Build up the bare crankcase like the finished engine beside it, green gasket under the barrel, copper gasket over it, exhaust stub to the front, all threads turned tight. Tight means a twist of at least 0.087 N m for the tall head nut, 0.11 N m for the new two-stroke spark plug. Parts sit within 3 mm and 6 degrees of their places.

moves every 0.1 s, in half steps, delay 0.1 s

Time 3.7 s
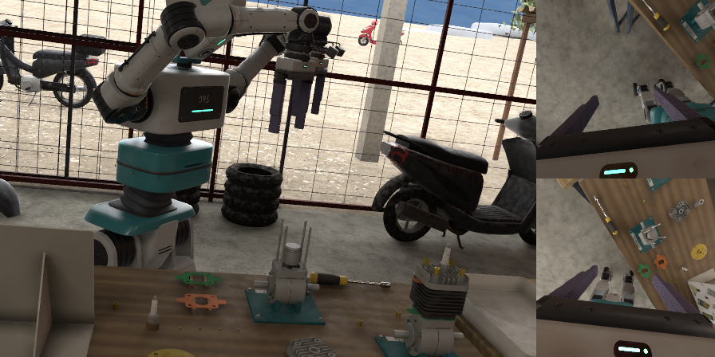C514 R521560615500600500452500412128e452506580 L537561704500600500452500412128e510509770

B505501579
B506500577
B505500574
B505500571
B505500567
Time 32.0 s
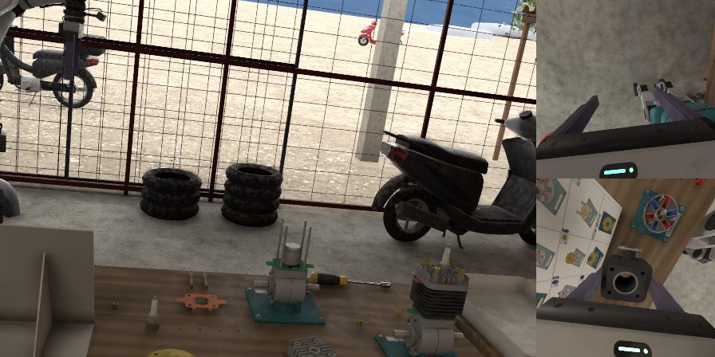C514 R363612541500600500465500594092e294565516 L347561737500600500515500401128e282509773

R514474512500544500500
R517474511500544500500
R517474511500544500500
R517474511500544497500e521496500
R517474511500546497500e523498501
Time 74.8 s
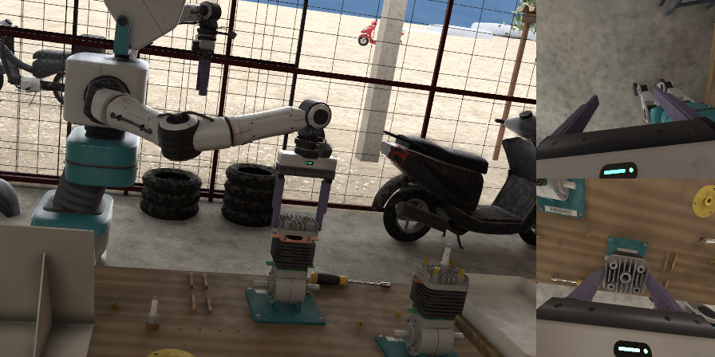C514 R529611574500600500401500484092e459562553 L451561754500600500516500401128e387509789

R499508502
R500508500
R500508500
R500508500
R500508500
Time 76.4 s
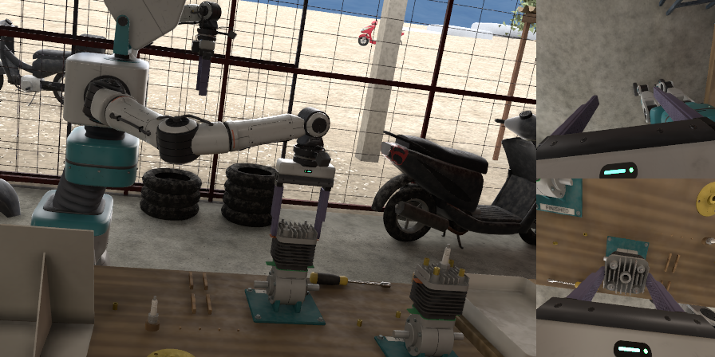C514 R529615574500600500401500484092e459564553 L451561754500600500516500401128e387509789

hold
hold
hold
hold
hold
hold
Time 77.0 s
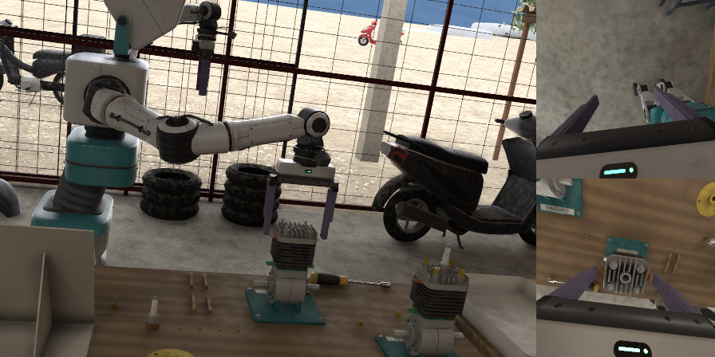C514 R529615574500600500401500484128e459564553 L451561754500600500516500401128e387509789

R500494500
R500482500
R500466500
R499452502
R502448501
R500456500
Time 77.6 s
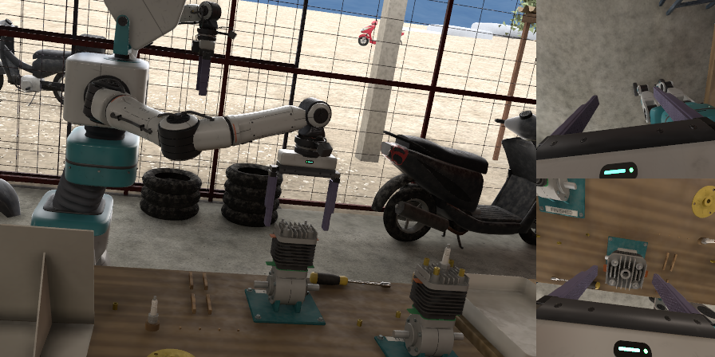C514 R529608574500600500401500484128e460561554 L451561754500600500516500401128e387509789

R498470499
R500486500
hold
hold
hold
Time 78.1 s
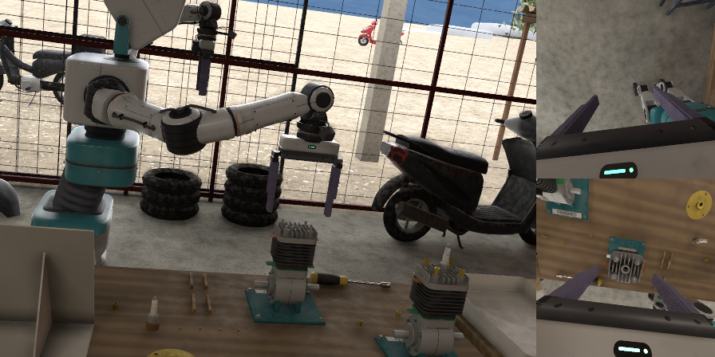C514 R529601574500600500401500484128e461559555 L451561754500600500516500401128e387509789

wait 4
B504500500
B514500499
B528500498
R506504500500500500500 B541500497
B551500497
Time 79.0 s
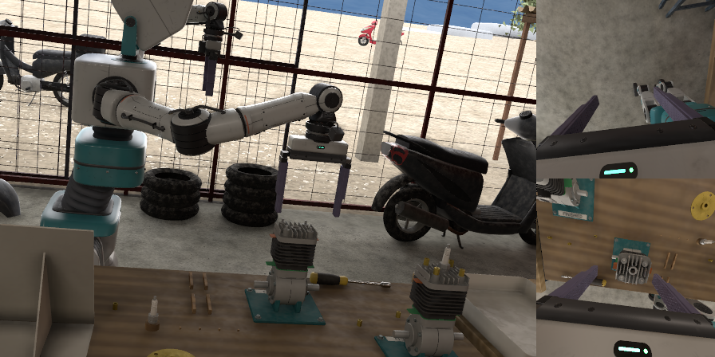C514 R537601574500600500401500485128e467559555 L460561755500600500516500401128e393509790

B557500497
B558500497
B555500497
B548500497
R497498500 B538500497
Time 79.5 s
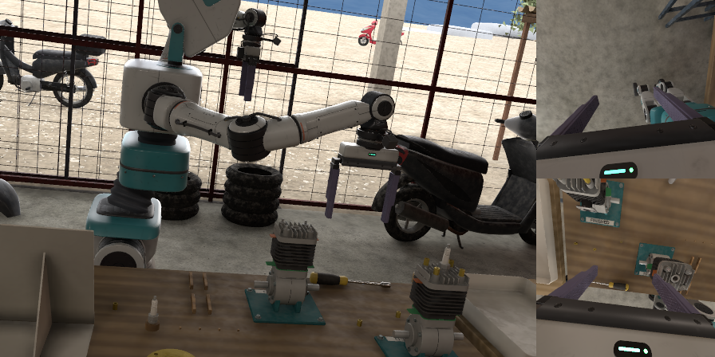C514 R567602578500600500401500486128e495559559 L492561759500600500515500401128e424509794

B525500498
B510499499
hold
hold
hold
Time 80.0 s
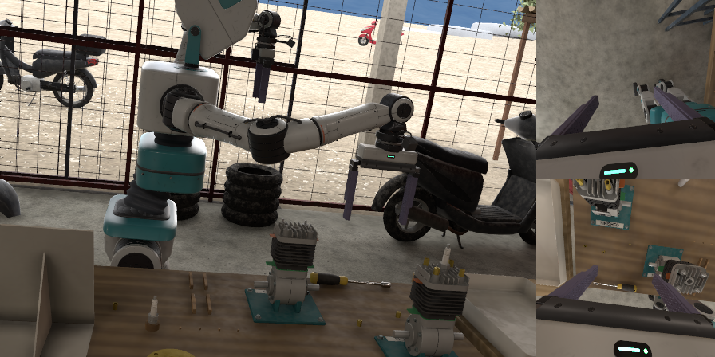C514 R575601578500600500401500486128e506559560 L501561759500600500514500401128e437509796

hold
hold
hold
R498520493500494500460
R499544486500486500460
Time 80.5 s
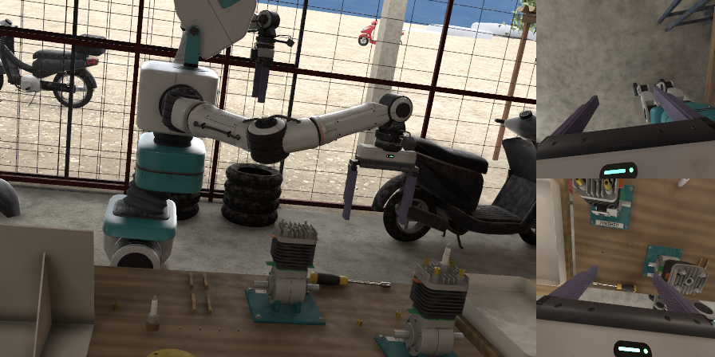C514 R575602578500600500401500486128e506559560 L501561759500600500514500401128e437509796

R501570477500478500460
R500588472500472500500
R499598467500470500500
R497602466500468500460
R499602467500468500460
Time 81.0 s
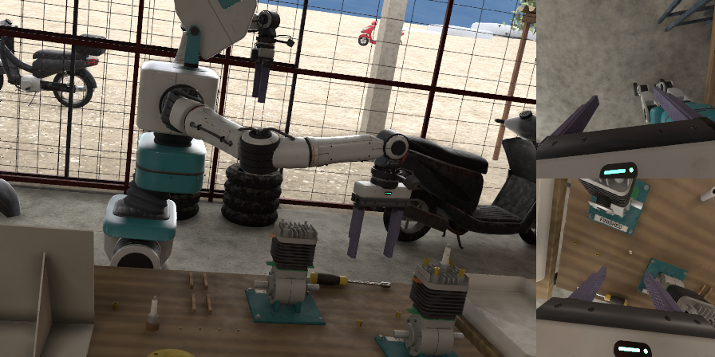C514 R574624571500600500407500462088e502565557 L501561759500600500514500401128e437509796

R500600469500468500460
R500590472498470499460
R500576479500474497471
R499556486501484498500
R499540492500494500500
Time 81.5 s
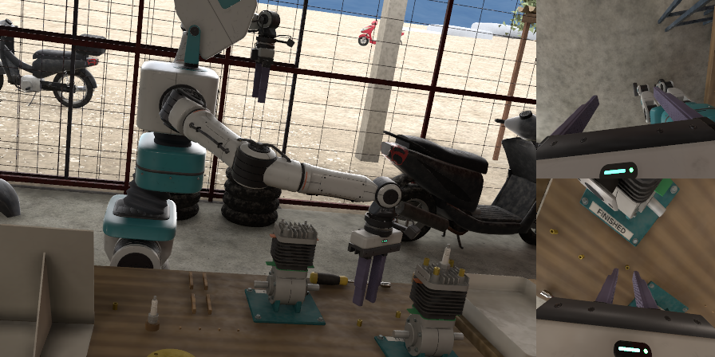C514 R574649563500600500421500438034e500573557 L501561759500600500514500401128e437509796

R501530498
R500520500
R500510500
hold
R500500500
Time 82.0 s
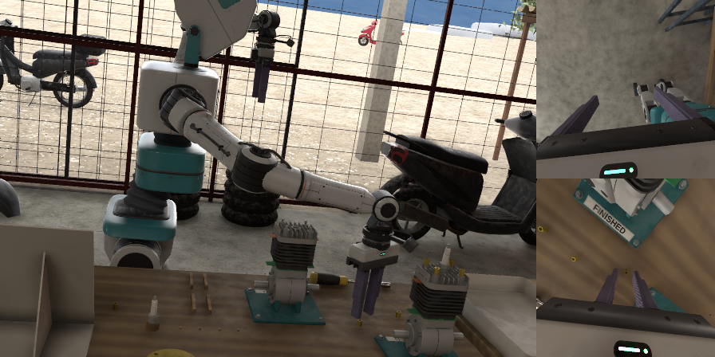C514 R574655563500600500422500437034e500575558 L501561759500600500514500401128e437509796

hold
hold
hold
hold
hold
R497500500
hold
R500500500
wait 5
R500504500500494500488
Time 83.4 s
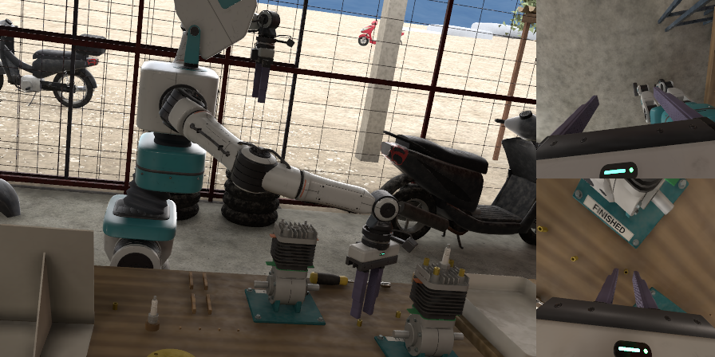C514 R574655563500600500422500438034e500575558 L501561759500600500514500401128e437509796

R500508500500488500500
R498510499500480500500
R498510499500472500500
R500508500500470500500
R500508500500470500500
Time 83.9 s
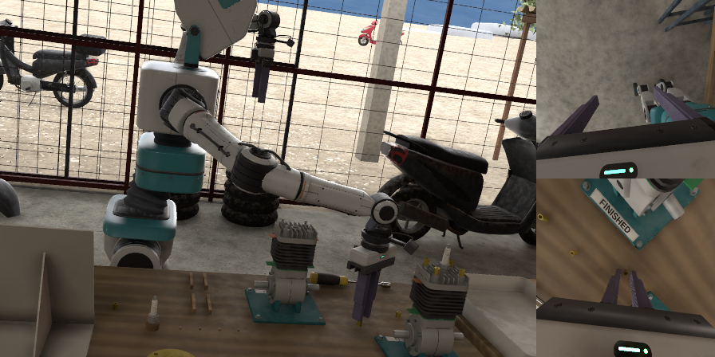C514 R574657562500600500432500427022e500576558 L501561759500600500514500401128e437509796

R500508500500468500500
R500508500500468500500
R502508501500474500500
R500510500498482499500
R500510500498490499500
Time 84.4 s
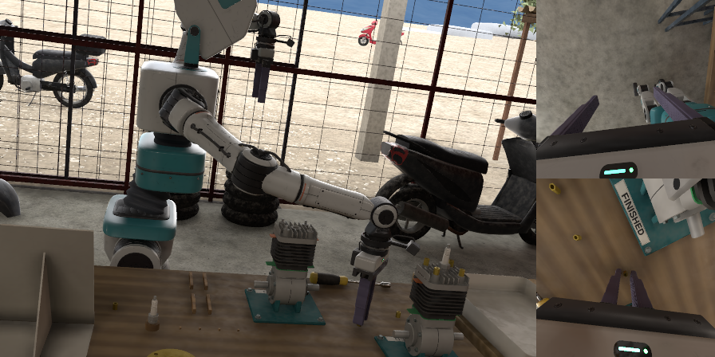C514 R574659562500600500456500410022e501577558 L501561759500600500514500401128e437509796

R498510499500496500500
R500508500
hold
hold
R500500500500500500478
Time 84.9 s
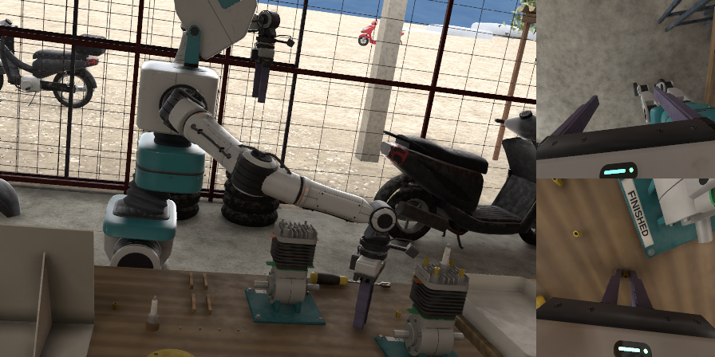C514 R574661563500600500460500408022e501577559 L501561759500600500514500401128e437509796

hold
hold
hold
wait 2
R498480499
R497458500
